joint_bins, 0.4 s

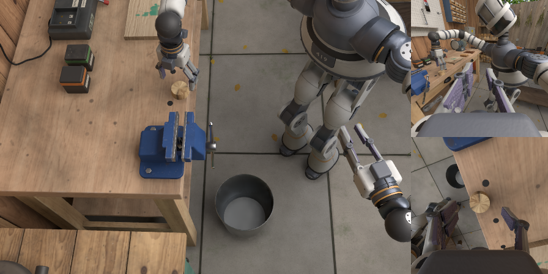R joints 144 42 57 89 -64 -81 11, 463 -244 931, 6 3 -100, 45 -89 0, 90. L joints 98 64 121 71 -8 -111 -69, 336 271 1110, -42 -90 -6, -91 42 -1, 27. Torso joints 410. Camera 839 434 2064, -24 -37 -90, -74 67 -8

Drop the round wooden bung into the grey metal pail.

116 130 125 135 118 143 133 179 128 128 128 128 128 128 128 58 128
